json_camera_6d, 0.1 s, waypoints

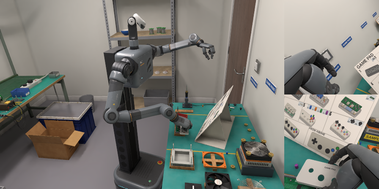R 293 230 1403, 18 63 76, 93 14 -33, 35, tips 17 10 124, 26 78 125, 6 45 63, -14 43 56. L 545 -298 1628, 31 95 6, -62 15 77, 7, tips 16 -29 124, 25 -63 125, 6 -44 75, -13 -40 67. Base. Camera 910, -8 -90 -44
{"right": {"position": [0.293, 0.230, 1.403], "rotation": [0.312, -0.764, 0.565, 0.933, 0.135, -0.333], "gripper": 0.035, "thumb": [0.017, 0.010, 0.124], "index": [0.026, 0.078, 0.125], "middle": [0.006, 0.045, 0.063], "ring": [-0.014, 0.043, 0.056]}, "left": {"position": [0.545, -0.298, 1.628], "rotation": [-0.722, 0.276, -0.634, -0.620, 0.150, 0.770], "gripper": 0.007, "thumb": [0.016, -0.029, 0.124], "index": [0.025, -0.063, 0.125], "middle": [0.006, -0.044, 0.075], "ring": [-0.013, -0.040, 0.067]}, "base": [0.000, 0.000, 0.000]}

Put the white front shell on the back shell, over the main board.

{"right": {"position": [0.278, 0.213, 1.453], "rotation": [0.308, -0.764, 0.566, 0.935, 0.135, -0.327], "gripper": 0.020, "thumb": [0.020, 0.027, 0.122], "index": [0.025, 0.063, 0.122], "middle": [0.006, 0.045, 0.063], "ring": [-0.013, 0.042, 0.056]}, "left": {"position": [0.545, -0.299, 1.629], "rotation": [-0.727, 0.272, -0.631, -0.617, 0.144, 0.774], "gripper": 0.007, "thumb": [0.016, -0.030, 0.123], "index": [0.025, -0.062, 0.125], "middle": [0.006, -0.044, 0.074], "ring": [-0.013, -0.041, 0.066]}, "base": [0.000, 0.000, 0.000]}
